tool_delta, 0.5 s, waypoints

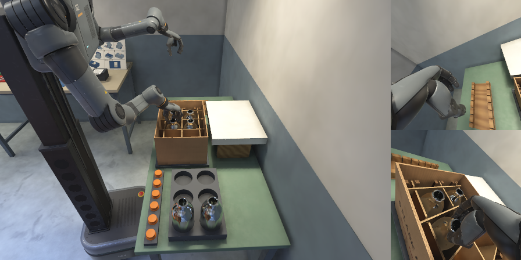R -117 654 934, 0 100 -2, 84 2 55, 31, tips 17 22 123, 25 69 125, 6 70 124, -13 42 57. L -117 379 1253, 1 100 0, -79 1 -61, 44, tips 17 -16 124, 26 -77 124, 6 -77 125, -13 -40 66. Base. Camera 832, 1 61 79, 100 -1 0

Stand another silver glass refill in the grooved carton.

R501500507500500500485t500511497i500494498m500494498r500501500 L500500500500500500501t500500500i500500500m500499500r500500500 B500500500
